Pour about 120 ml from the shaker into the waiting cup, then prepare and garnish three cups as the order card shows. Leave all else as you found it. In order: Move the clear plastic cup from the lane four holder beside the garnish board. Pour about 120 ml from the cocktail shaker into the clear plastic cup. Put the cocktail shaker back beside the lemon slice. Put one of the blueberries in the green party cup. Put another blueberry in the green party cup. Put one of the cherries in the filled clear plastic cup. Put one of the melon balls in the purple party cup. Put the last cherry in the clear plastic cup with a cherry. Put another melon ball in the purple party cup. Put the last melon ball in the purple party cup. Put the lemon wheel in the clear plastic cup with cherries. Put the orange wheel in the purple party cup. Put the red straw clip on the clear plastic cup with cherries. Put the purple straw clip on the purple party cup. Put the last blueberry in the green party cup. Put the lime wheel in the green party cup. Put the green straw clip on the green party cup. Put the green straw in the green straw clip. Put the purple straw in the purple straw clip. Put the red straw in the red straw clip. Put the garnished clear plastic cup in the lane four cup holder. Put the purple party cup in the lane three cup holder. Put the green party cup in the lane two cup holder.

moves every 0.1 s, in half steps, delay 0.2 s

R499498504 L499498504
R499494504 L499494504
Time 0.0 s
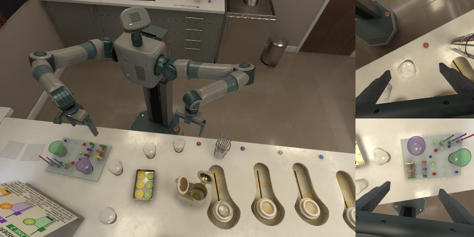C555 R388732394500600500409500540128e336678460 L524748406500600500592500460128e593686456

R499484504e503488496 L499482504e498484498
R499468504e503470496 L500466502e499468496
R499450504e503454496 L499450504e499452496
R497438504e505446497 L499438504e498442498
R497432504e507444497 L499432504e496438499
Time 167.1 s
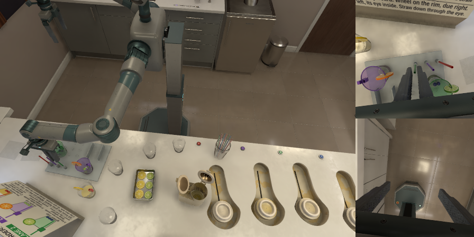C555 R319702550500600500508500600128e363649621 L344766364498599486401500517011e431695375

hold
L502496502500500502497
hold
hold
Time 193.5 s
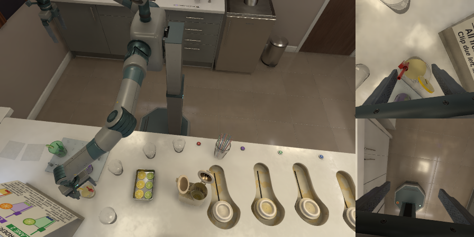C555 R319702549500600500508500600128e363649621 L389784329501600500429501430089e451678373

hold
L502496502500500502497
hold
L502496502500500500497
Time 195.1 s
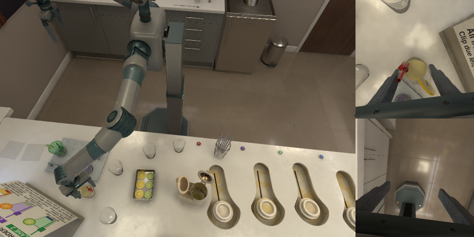C555 R318702549500600500508500600128e363649621 L389780329500600500429501430076e452676373

L520398510500530502500
L528390512500540502500
L534386515500544500500e551462512
L534388515500544500500
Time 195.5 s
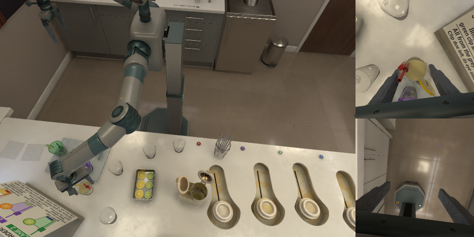C555 R319702550500600500508500600128e363649621 L392765330500600500419500442075e460669374

L530392514500544500500
L526408513500538500500
L520430510500528500500
L515456509502516500500
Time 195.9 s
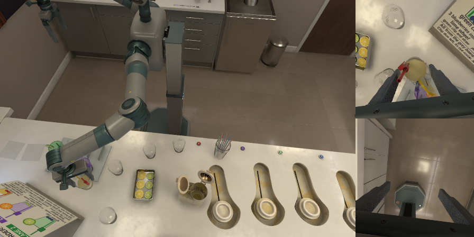C555 R319702550500600500508500600128e363649621 L397746332500600499406500466075e469662377

hold
L504492503500502500500
hold
hold
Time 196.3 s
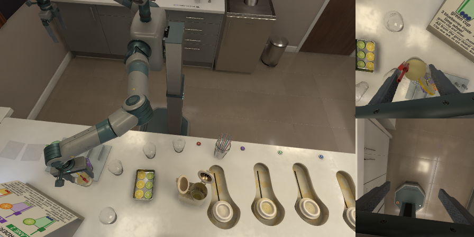C555 R319702550500600500508500600128e363649621 L398741333500600500404500472075e471661378

L504496503
hold
hold
L504496503
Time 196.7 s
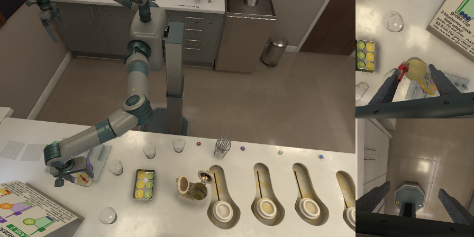C555 R319702550500600500508500600128e363649621 L398741333500600500404500473075e471660378

hold
hold
L504496503 B498501503
B492505514
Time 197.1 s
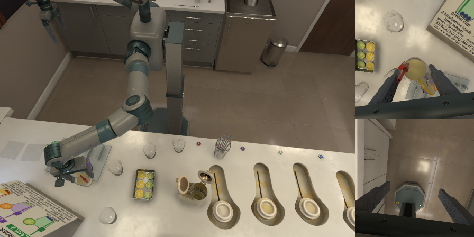C555 R319702549500600500508500600128e363649621 L398741333500600500404500472075e471660378

B482511529
B473517542
B465521554
B460524564
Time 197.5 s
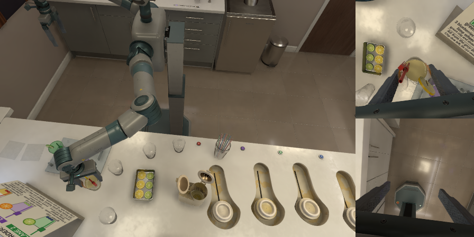C555 R324703534501600500500500600128e364649608 L420741324501600499406500465075e490660374

B456525570
B454526571
B455525570
B458524567
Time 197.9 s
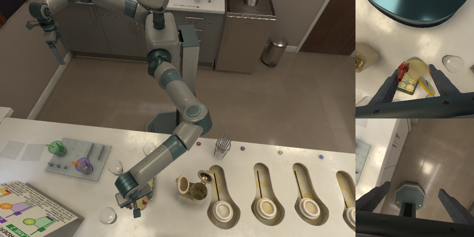C555 R348702490500600500479500598128e370649573 L485742305500600500415500447075e542660369

B463521560
B470518549
B478513536
B487508521
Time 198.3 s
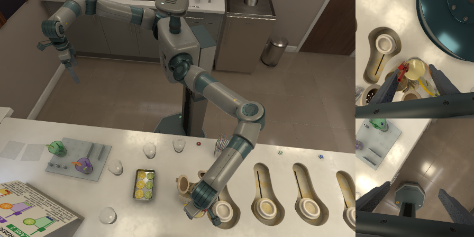C555 R375702459500600500462500593128e381649544 L543741301500600500426500432075e587660374

hold
hold
hold
hold
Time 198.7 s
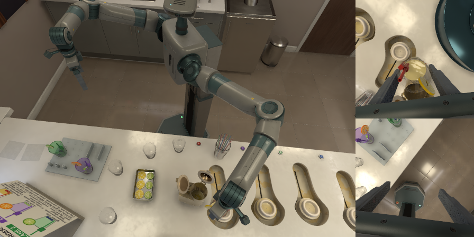C555 R379702454500600500459500591128e384649538 L553741302500600500429500430075e596660376

hold
hold
hold
hold
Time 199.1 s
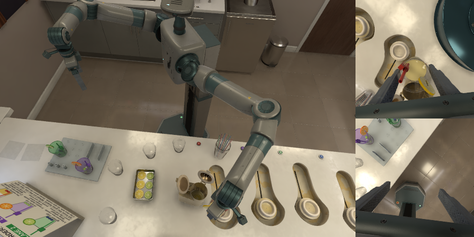C555 R380702453500600500459500591128e384649538 L554741302500600500429500430075e595660376

hold
hold
hold
hold
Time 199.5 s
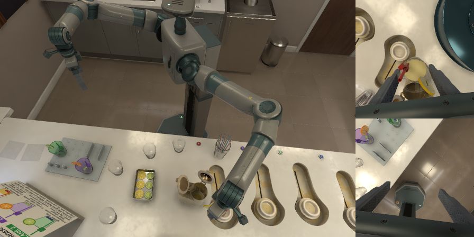C555 R379702454500600500459500591128e384649538 L553741302500600500429500430075e595660376

L507506507
R501498504 L510516512
L514536521
L521554530
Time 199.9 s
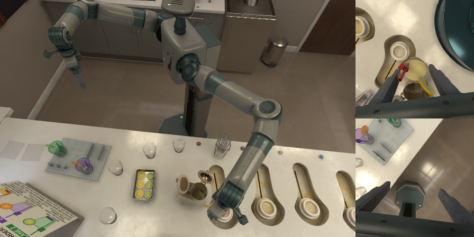C555 R380702453500600500459500591128e384649538 L554743302500600500429500430075e596660376

L529574538
L536586544
L540594544
L538594544
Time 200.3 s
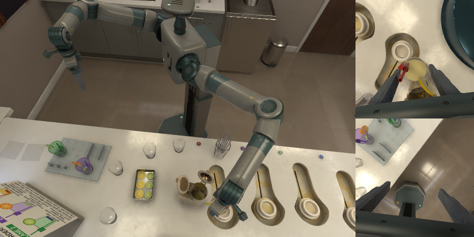C555 R379702454500600500459500591128e384649538 L559756308500600500429500430075e599661379

L535586541500498500500
L529574538
L523554529
L516534521
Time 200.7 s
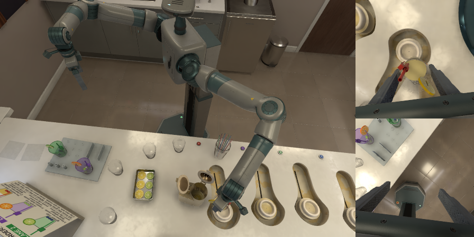C555 R379702453500600500459500591128e384649538 L565772315500600500429500429075e601663380

L510516512
hold
L501498504
hold
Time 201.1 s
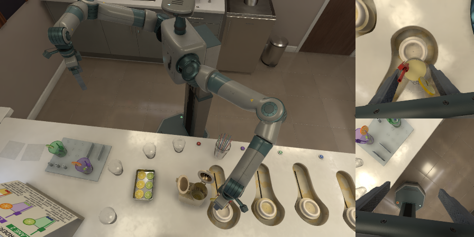C555 R379702454500600500459500591128e384649538 L567777317500600500429500429075e602663381

hold
hold
hold
L500496502
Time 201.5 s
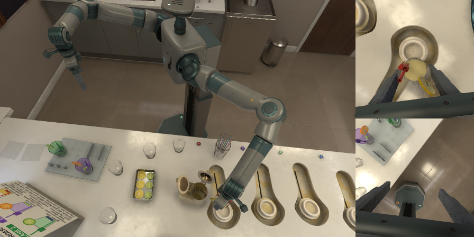C555 R379702454500600500459500591128e384649538 L567777317500600500429500429075e602663381

hold
hold
hold
L509498494
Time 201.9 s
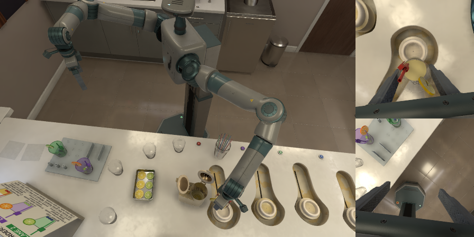C555 R379702454500600500459500591128e384649538 L567777317500600500429500429075e602663380

L520500483
L532504472
L537510464
L530524471
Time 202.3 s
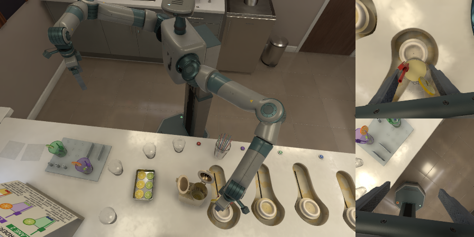C555 R379702454500600500459500591128e384649538 L570778313500600500429500429075e601665380

L519536485500500500500
L507542497
L504540503
L502532502
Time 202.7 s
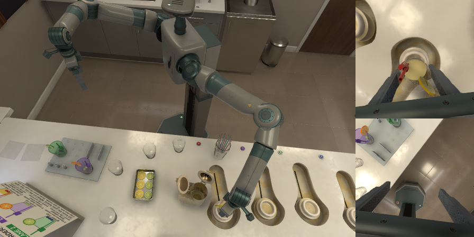C555 R379702453500600500459500591128e384649538 L573784310500600500429500429075e600669377

L502524502
L500512502
hold
L501498504
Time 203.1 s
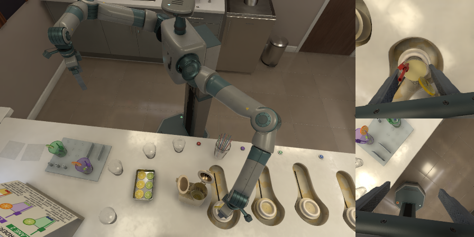C555 R379702454500600500459500591128e384649538 L573790310500600500429500429075e598671375

hold
hold
L501498504500500500521
hold
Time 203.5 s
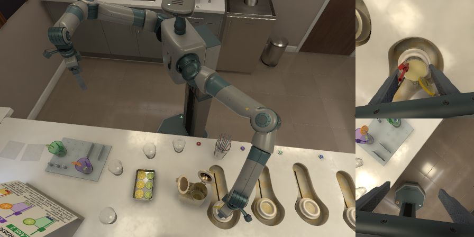C555 R379702454500600500459500591128e384649538 L573790310500600500429500429075e598671375

L502498502
hold
L502490502
L500478502
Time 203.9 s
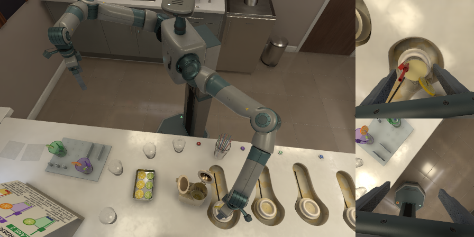C555 R379702454500600500459500591128e384649538 L573790310500600500429500429096e598671375

L502454502
L501424504
L501400504
L502386502
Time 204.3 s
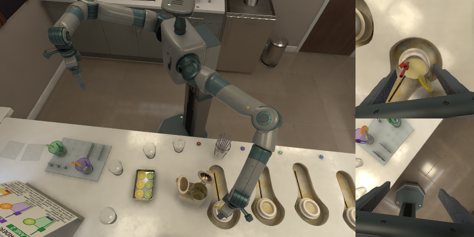C555 R379702453500600500459500591128e384649538 L573783310500600500429500429096e600668377

L489382506
L467384510
L446386516
L433390520
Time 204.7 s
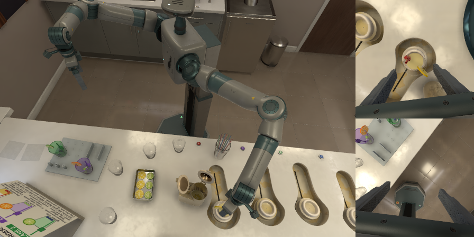C555 R380702454500600500459500591128e384649538 L570760311500600500429500429096e603661383

L424392524
L420398525
L415408526
L409422527
